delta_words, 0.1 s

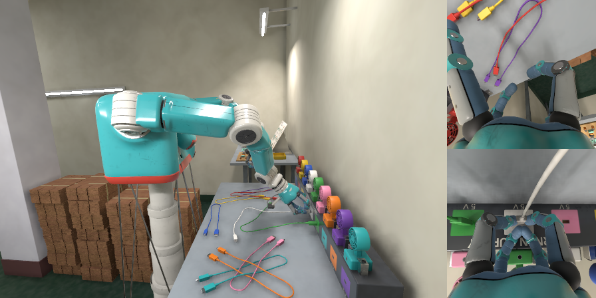R 306 417 834, 72 69 -4, 54 -53 65, 8, tips 0 -16 119, 15 0 120, 0 5 115, -4 0 115. L 163 346 1186, 0 100 0, -100 0 -9, 26, tips 0 20 111, 96 0 108, 0 -20 111, -96 0 109. Base. Camera 465, -1 19 98, 100 5 0

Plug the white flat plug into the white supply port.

R right 11 up 3 near 5 tipnear 1 cw 1 tipright 8 close 8t500529478i460500458m500471470r526500471 L right 1 open 1t500500500i500500500m500499500r499500500 B500500500
